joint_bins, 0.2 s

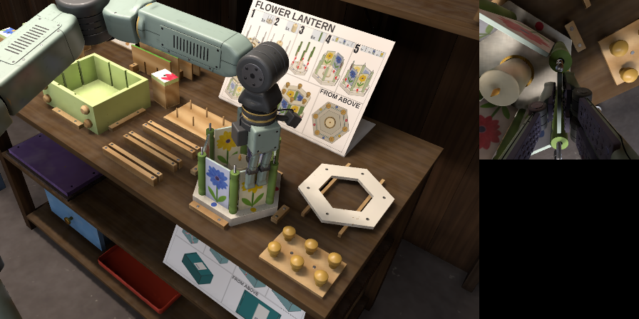R joints 4 103 91 103 78 86 -53, 508 -414 110, 0 0 -100, -80 -60 0, 8. Torso joints 617. Camera -140 -526 701, 75 17 -64, 25 -97 4

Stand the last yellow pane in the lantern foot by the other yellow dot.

128 128 128 128 128 128 128 38 128
